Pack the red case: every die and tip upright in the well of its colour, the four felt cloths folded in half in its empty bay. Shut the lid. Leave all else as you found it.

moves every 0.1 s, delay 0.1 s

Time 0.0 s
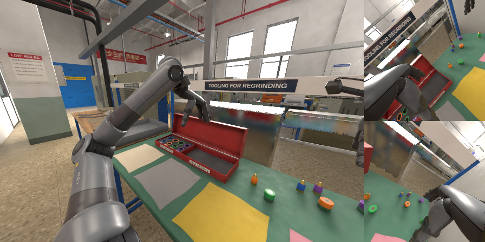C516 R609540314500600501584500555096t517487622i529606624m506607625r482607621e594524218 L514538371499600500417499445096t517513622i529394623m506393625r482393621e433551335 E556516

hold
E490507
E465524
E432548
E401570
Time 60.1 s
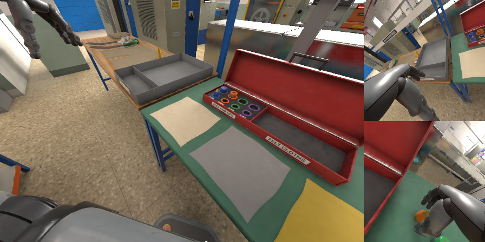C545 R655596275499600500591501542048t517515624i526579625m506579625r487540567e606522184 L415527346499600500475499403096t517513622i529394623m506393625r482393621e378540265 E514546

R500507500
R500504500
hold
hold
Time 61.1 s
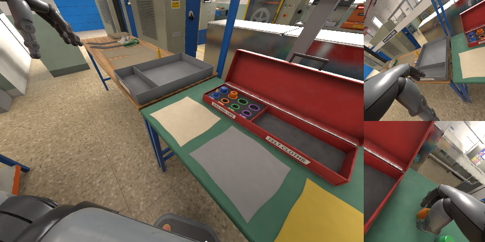C545 R655598275499600500591501542024t517527624i525568625m506567625r487540567e607522184 L415527346499600500475499403096t517513622i529394623m506393625r482393621e378540265 E514546

Rt501502498i500500499m500498498r500500499
Rt501509496i500499498m500496496r500500497
Rt502515495i500497498m500492496
R500500500t501514496r500500497
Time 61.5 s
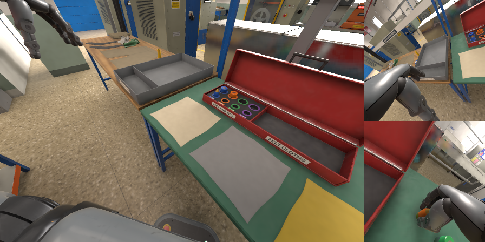C545 R655598275499600500591501541019t517530623i525564624m506566624r487540565e607522184 L415527346499600500475499403096t517513622i529394623m506393625r482393621e378540265 E514546

Rt501514496i500494499m500490497r500500497
Rt500510497i500496499m500491497r500500497
Rr500500497
Rr500500497
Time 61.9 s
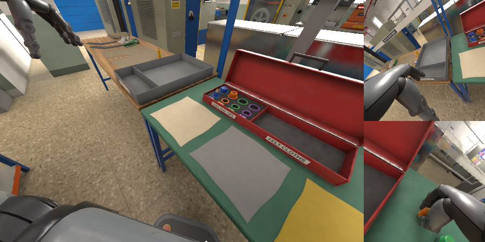C545 R655598275499600500591501542017t517531623i525563624m506566624r487540561e607522184 L415527346499600500475499403096t517513622i529394623m506393625r482393621e378540265 E514546

R500496500
R500491500r500501497
R500482500
R500472500
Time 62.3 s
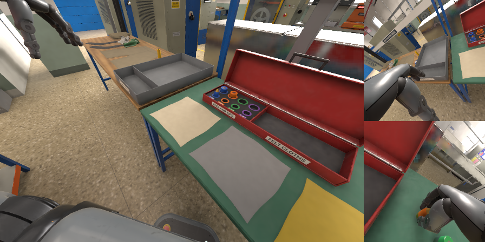C545 R654595275499600500591501542017t517531623i525563624m506566624r487541558e606522183 L415527346499600500475499403096t517513622i529394623m506393625r482393621e378540265 E514546

R498461502t500512497i500496499r500501499e495501493
R495453507t500514496i500495499m500490497e499503497
R488458515500497500500t500516495i500494498m500489496r500501499e504503503
R479472525500491500500t501517495e509503508
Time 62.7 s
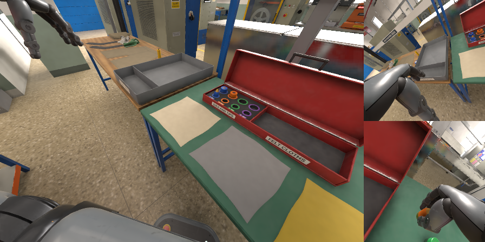C545 R652578278499600500590501543017t517531623i525562624m506566625r486542557e605523182 L415527346499600500475499403096t517513622i529394623m506393625r482393621e378540265 E514546

R472485533500487500500t501518494i499493498m500487495
R468493538500486500500
R465496541500486500500
R464497541500486500500
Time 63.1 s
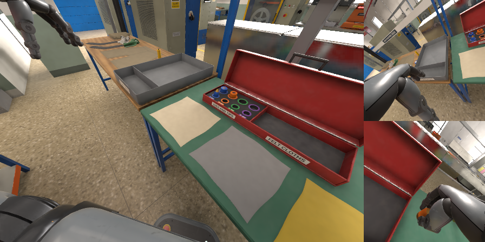C545 R639573294500600500580501560016t516531623i525562624m506566625r486543556e612524190 L415527346499600500475499403096t517513622i529394623m506393625r482393621e378540265 E514546

R464498541501486500500
R465498541501487500500
R465498540500487500500
R464498540500486500500
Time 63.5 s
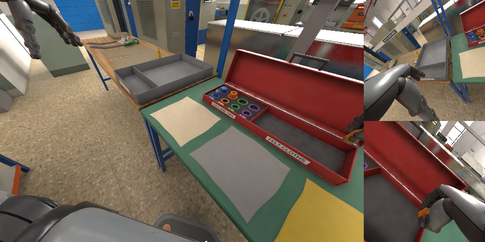C545 R624573312500600500567500575016t516531623i525562624m506566625r486543556e620527205 L415527346499600500475499403096t517513622i529394623m506393625r482393621e378540265 E514546

R463498540501487500500
R463498540501487500500
R463499539501488500500
R463500538500490500500e503507546
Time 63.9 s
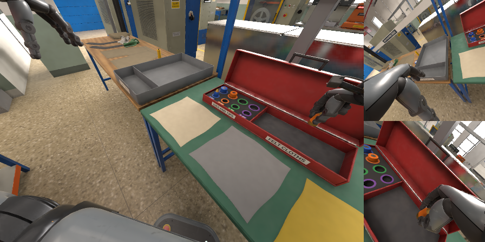C545 R608572329500600500551500586016t516531623i525562624m506566625r486543556e625531223 L415527346499600500475499403096t517513622i529394623m506393625r482393621e378540265 E514546

R462499538500491500500
R462499539501491500500
R462500538501491500500
R462501537501491500500
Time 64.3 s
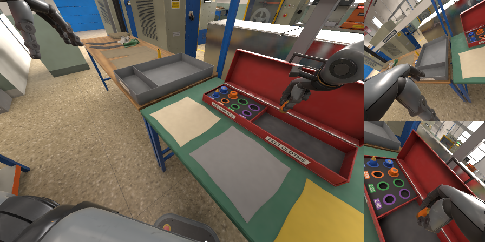C545 R593573346500600500539500592016t516531623i525562624m506566625r486543556e623534244 L415527346499600500475499403096t517513622i529394623m506393625r482393621e378540265 E514546

R461501537501492500500
R461501538501492500500
R461501537500491500500
R461501537501491500500
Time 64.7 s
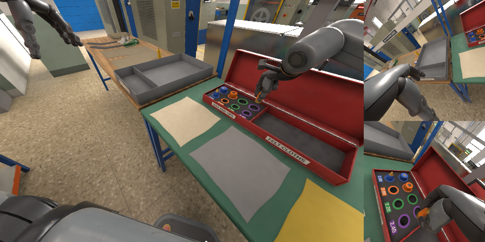C545 R578573360500600500529501596016t516531623i525562624m506566625r486543556e616537263 L415527346499600500475499403096t517513622i529394623m506393625r482393621e378540265 E514546

R462502537501491500500
R463505536501490500500
R469513530501492500500
R479523520
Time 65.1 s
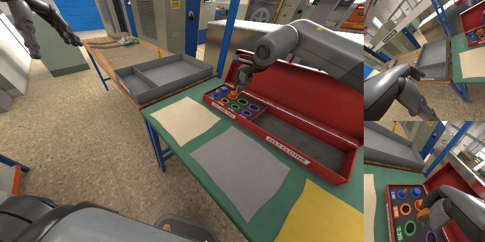C545 R562575376500600499515501599016t516531623i525562624m506566625r486543556e604540278 L415527346499600500475499403096t517513622i529394623m506393625r482393621e378540265 E514546

R489526510
R497522503
R500515500
R501508500
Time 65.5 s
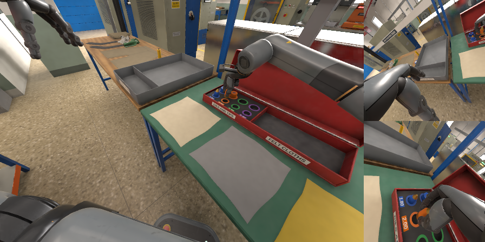C545 R558586380500600500514500599016t516531623i525562624m506566625r486543556e602544281 L415527346499600500475499403096t517513622i529394623m506393625r482393621e378540265 E514546

R500503500t502517495
hold
hold
hold
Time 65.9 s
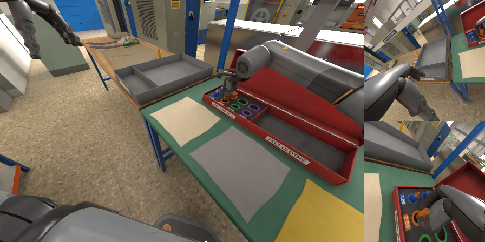C545 R558587380500600500514500599016t516531623i525561624m506566625r486543556e602544281 L415527346499600500475499403096t517513622i529394623m506393625r482393621e378540265 E514546

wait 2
R499500499
R499502499
R499503499
R499504499
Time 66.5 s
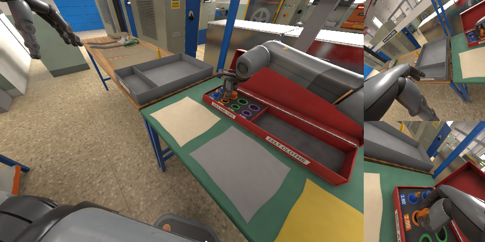C545 R557588380500600500514500599016t517531623i525561624m506566625r486543556e602544281 L415527346499600500475499403096t517513622i529394623m506393625r482393621e378540265 E514546

R500505500
R500505500
R500505500
R500505499
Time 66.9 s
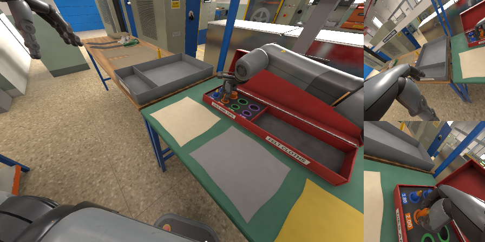C545 R557590380500600500514500599016t517531623i525561624m506566625r486543556e603545281 L415527346499600500475499403096t517513622i529394623m506393625r482393621e378540265 E514546

R500504499
R500503500
R500502500
R500501500
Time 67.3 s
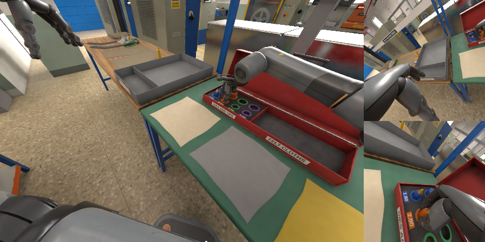C545 R557592380500600500514500599016t517531623i525561624m506566625r486543556e603546281 L415527346499600500475499403096t517513622i529394623m506393625r482393621e378540265 E514546

hold
hold
R500500499t501513496i500495498m500490496
Rt500504499i500498500m500497499
Rt500499500i500501500m500501500
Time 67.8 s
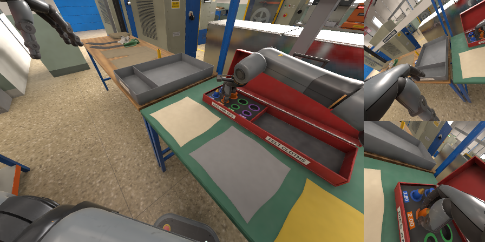C545 R557593380500600500514500599017t516530623i525562624m506566625r486543556e603546281 L415527346499600500475499403096t517513622i529394623m506393625r482393621e378540265 E514546

Rt500499500i500502500
Rt500499500i500502500m500502500
R500499500t500498500i500503500m500502500
Rt500494500i501506501m500505500r500499502
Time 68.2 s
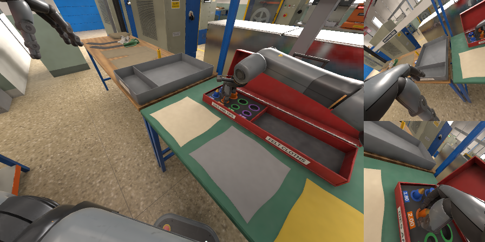C545 R557593380500600500514500599021t516528623i525564624m506568625r486543556e603546281 L415527346499600500475499403096t517513622i529394623m506393625r482393621e378540265 E514546

Rt500491500i501508501m500506500r500499505
Ri501507500r500497506
Ri500505500m500502499r500498506
Rr500499505
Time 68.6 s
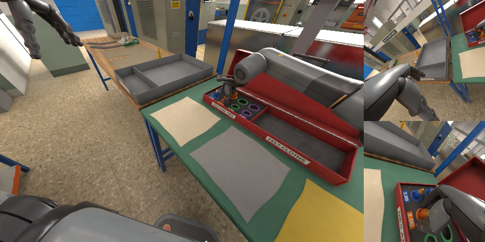C545 R557593380500600500514500599036t516520623i526572624m506574625r487540561e603546281 L415527346499600500475499403096t517513622i529394623m506393625r482393621e378540265 E514546

Rr500500504
hold
hold
hold
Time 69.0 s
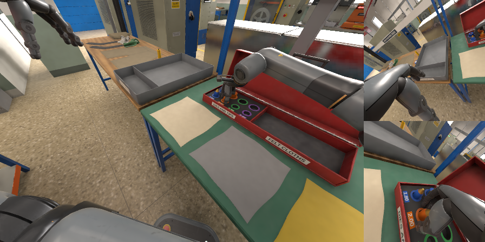C545 R557593380500600500514500599038t516519623i526573624m506574624r487540566e603546281 L415527346499600500475499403096t517513622i529394623m506393625r482393621e378540265 E514546

hold
R500495500t501494500i501507500m500506500
R500489500t501490500i501511500m500510500
R501480500
R501474498t500495500
R505469492500501500500
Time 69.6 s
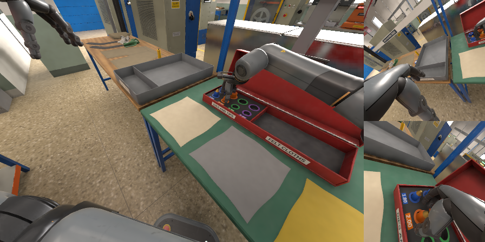C545 R557587380500600500514500599056t517511623i527583624m506583624r487540566e603543280 L415527346499600500475499403096t517513622i529394623m506393625r482393621e378540265 E514546

R509468485500504500500
R516475475500508500500
R520483469500512500500
R520490469499512500500
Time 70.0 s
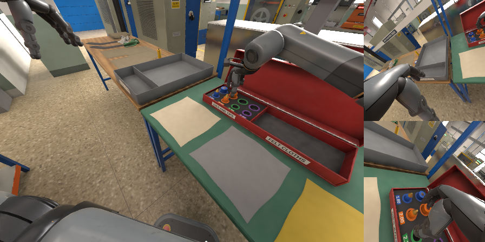C545 R563575370500600501524499597058t517510623i527584624m506584624r487540566e609537273 L415527346499600500475499403096t517513622i529394623m506393625r482393621e378540265 E514546

R517493473499510500500
R512496480499507500500
R508498486499505500500
R505499492499503500500
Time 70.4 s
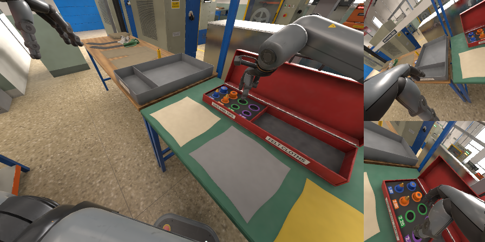C545 R568572361500600500535500594058t517510623i527584624m506584624r487540566e613535266 L415527346499600500475499403096t517513622i529394623m506393625r482393621e378540265 E514546

R503499496500502500500
hold
hold
hold
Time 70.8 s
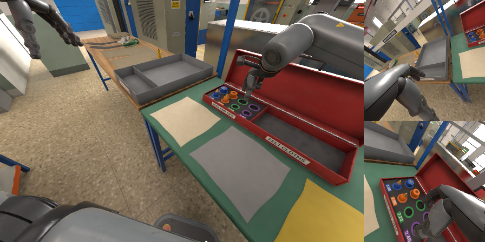C545 R569572360500600500537500593058t517510623i527584624m506584624r487540566e614535265 L415527346499600500475499403096t517513622i529394623m506393625r482393621e378540265 E514546

B500500496
B500500483
B500500465
R503500499 L502499500 B500500447
L504499501 B500500436
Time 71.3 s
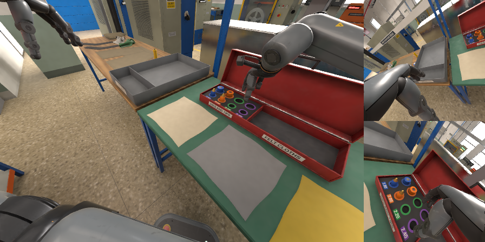C545 R570572360500600500537500593058t517510623i527584624m506584624r487540566e615535263 L415527346500600500475500403096t517513622i529394623m506393625r482393621e380540268 E514546

B500500432
B500500434
B500500441
B500500453
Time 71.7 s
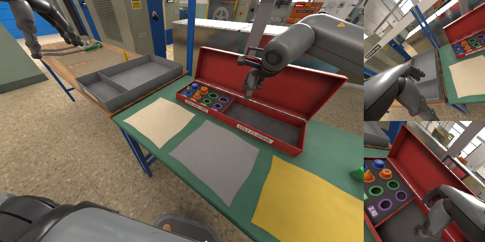C545 R570572359500600500537500593058t517510623i527584624m506584624r487540566e614535265 L415527346499600500475499403096t517513622i529394623m506393625r482393621e378540265 E514546

B500500470
R499500500 L499500499 B500500488
R497500501 L497500499
hold
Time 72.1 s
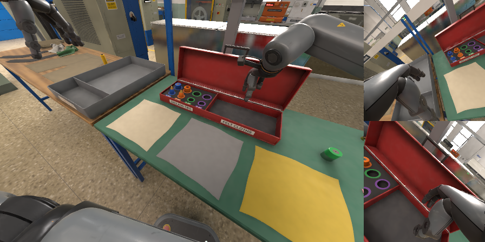C545 R570572360499600500537500593058t517510623i527584624m506584624r487540566e614535266 L415527346499600499475499403096t517513622i529394623m506393625r482393621e378540265 E514546

hold
hold
hold
hold
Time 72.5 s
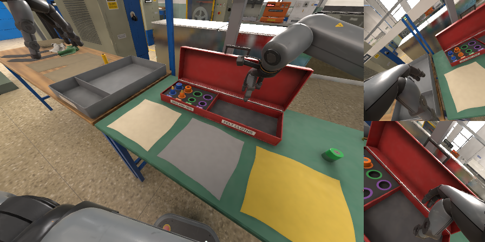C545 R569572360500600500537500593058t517510623i527584624m506584624r487540566e614535266 L415527346499600500475499403096t517513622i529394623m506393625r482393621e378540265 E514546

hold
R504500497500501500500
R509500493500502500500
R516500487500503500500
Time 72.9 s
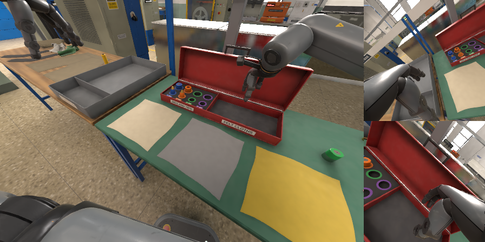C545 R571572358500600500538500592058t517510623i527584624m506584624r487540566e615535264 L415527346499600500475499403096t517513622i529394623m506393625r482393621e378540265 E514546

R521500482500504500500
R528500476500505500500
R534500472500506500500
R538500469499507500500
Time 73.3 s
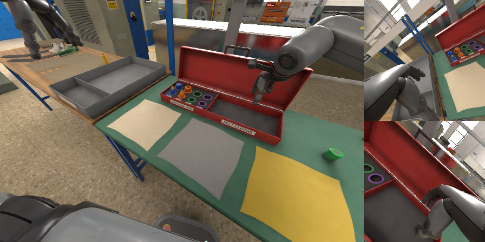C545 R581572350500600501544499590058t517510623i527584624m506584624r487540566e621534252 L415527346499600500475499403096t517513622i529394623m506393625r482393621e378540265 E514546

R539499469499508500500
R539500469500508500500
R538500469500508500500 L499500500
R538500469499507500500
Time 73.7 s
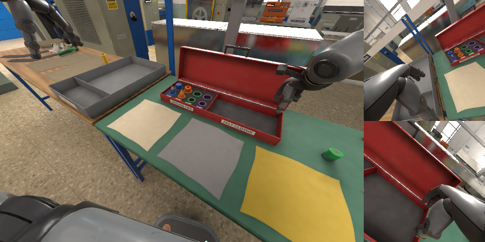C545 R599572335500600501555499583058t517510623i527584624m506584624r487540566e625532234 L415527346499600500475499403096t517513622i529394623m506393625r482393621e378540265 E514546

R538500468499507500500
R539500468500508500500
R539500468500508500500
R539500468499508500500
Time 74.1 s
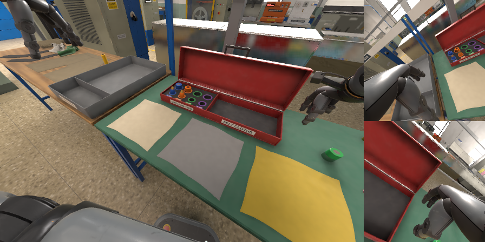C545 R613573323500600501563499578058t517510623i527584624m506584624r487540566e623529216 L414527346499600500475499403096t517513622i529394623m506393625r482393621e378540265 E514546

R539501469499508500500 L501500500
R537505469500508500500
R534510471500508500500
R524518478
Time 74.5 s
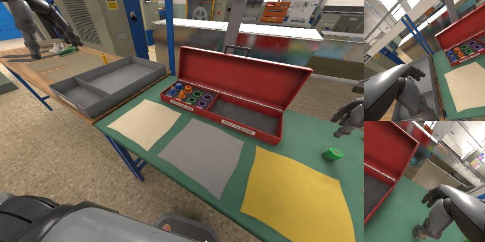C545 R631575308500600501573500569058t517510623i527584624m506584624r487540566e618526202 L415527346499600500475499403096t517513622i529394623m506393625r482393621e378540265 E514546

R513524486e495500489
R505523493
R501517498 L499500500
R500511499
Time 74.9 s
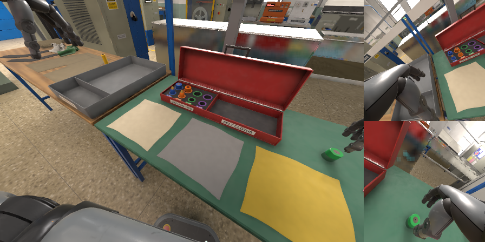C545 R635583304500600501573500568058t517510623i527584624m506584624r487540566e617525198 L415527346499600500475499403096t517513622i529394623m506393625r482393621e378540265 E514546

R499505499500501500500 L500500500
hold
R500500500
hold
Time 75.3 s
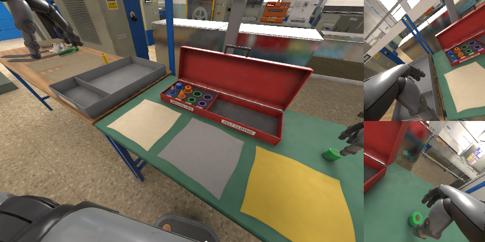C545 R634585304500600500574500567058t517510623i527584624m506584624r487540566e617525198 L415527346499600500475499403096t517513622i529394623m506393625r482393621e378540265 E514546

hold
R500503500
R501507500
R501513500
R502517501
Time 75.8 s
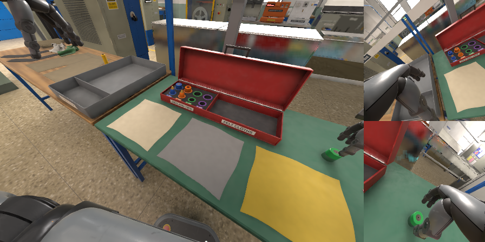C545 R635588304500600500574500567058t517510623i527584624m506584624r487540566e617525199 L415527346499600500475499403096t517513622i529394623m506393625r482393621e378540265 E514546

R501520501
R501520500
R500516499
R500511500
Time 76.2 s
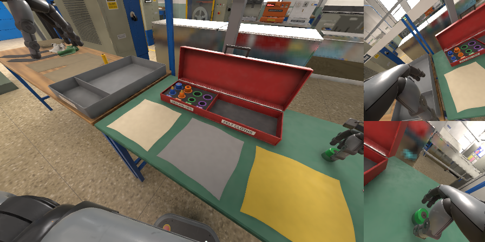C545 R635596304500600500574500567058t517510623i527584624m506584624r487540566e618526201 L415527346499600500475499403096t517513622i529394623m506393625r482393621e378540265 E514546

R499507500
R500504500
hold
hold
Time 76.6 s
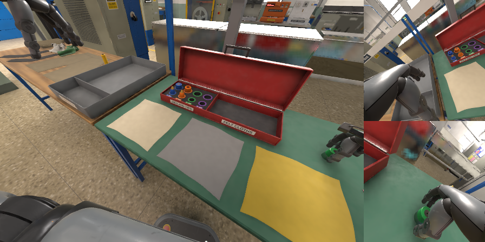C545 R635598304500600500574500567058t517510623i527584624m506584624r487540566e619526201 L415527346499600500475499403096t517513622i529394623m506393625r482393621e378540265 E514546

hold
Rt500507500i499494500m500495500
Rt500513500i499488500m500489500
Rt500513500i499488500m500488500
Rt500511500i499488500m500488500
Rt500506500i500496500m500493500
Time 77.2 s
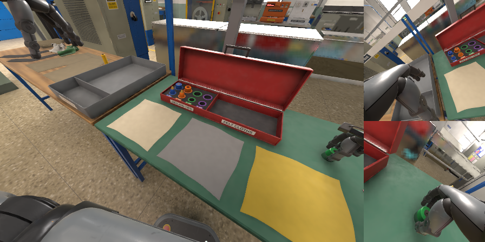C545 R635598304500600500574500567033t517522624i526571625m506571624r487540566e619526201 L415527346499600500475499403096t517513622i529394623m506393625r482393621e378540265 E514546

Rt500502500m500500499
Rt501511497i500497499m500497498r500501498
Rt502520494i499493498m500492497r500500497
Ri499492498m500491497
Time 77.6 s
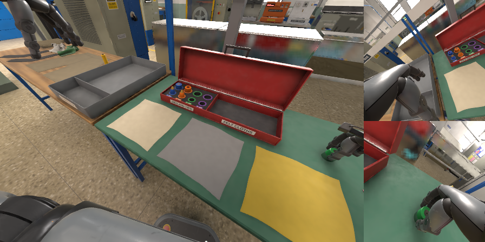C545 R635598304500600500574500567029t517524623i526569624m506571624r487540565e619526201 L415527346499600500475499403096t517513622i529394623m506393625r482393621e378540265 E514546

R500500500t501520494i499489497m500487496r500500497
Rr500500497
Rt500513497i499493499m500490498
Rm500491498r500500497
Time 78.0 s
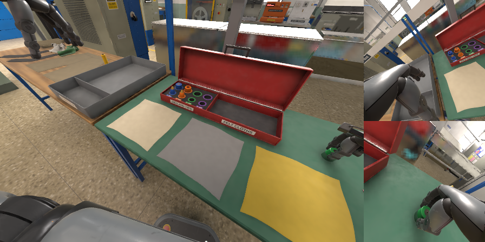C545 R635598304500600500574500567027t517525623i525568624m506570624r487540561e619526201 L415527346499600500475499403096t517513622i529394623m506393625r482393621e378540265 E514546

R500497500
R500491500r500501497
R501482500t501516496
R500471500t502518496i499492498m500489497
